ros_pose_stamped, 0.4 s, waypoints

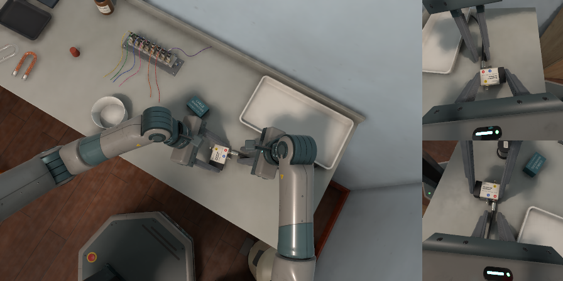R 652 -48 20, -15 34 -93, 91 41 0, 27. L 599 6 22, 25 -56 -79, -91 -41 0, 70. Camera 474 -73 940, 16 14 -98, 66 -75 0
right_pose: {position: {x: 0.6519, y: -0.0482, z: 0.0200}, orientation: {x: -0.533, y: -0.824, z: -0.103, w: 0.160}}
right_gripper: {position: 0.0272}
left_pose: {position: {x: 0.5990, y: 0.0061, z: 0.0219}, orientation: {x: 0.795, y: -0.513, z: 0.272, w: 0.177}}
left_gripper: {position: 0.0697}

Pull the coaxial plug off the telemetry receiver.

right_pose: {position: {x: 0.6450, y: -0.0327, z: 0.0199}, orientation: {x: -0.533, y: -0.824, z: -0.104, w: 0.161}}
left_pose: {position: {x: 0.5991, y: 0.0059, z: 0.0221}, orientation: {x: 0.794, y: -0.513, z: 0.273, w: 0.177}}
left_gripper: {position: 0.0601}
